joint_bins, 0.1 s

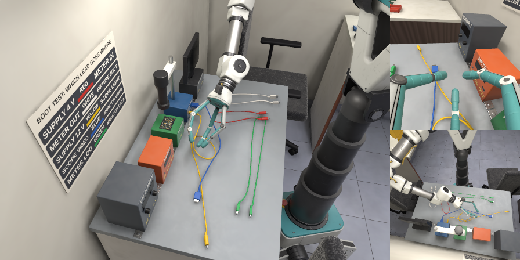R joints 66 58 -118 108 -62 -16 -120, 506 -46 912, 56 66 -50, 58 -74 -34, 32, tips 0 -23 199, 19 12 199, -19 11 199. Torso joints 469. Base. Camera 625 592 1635, -12 -69 -71, -99 16 0

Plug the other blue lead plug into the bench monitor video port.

138 119 122 122 129 137 126 47 128 128 128 128 128 128 128 128 128 128 128 128 128
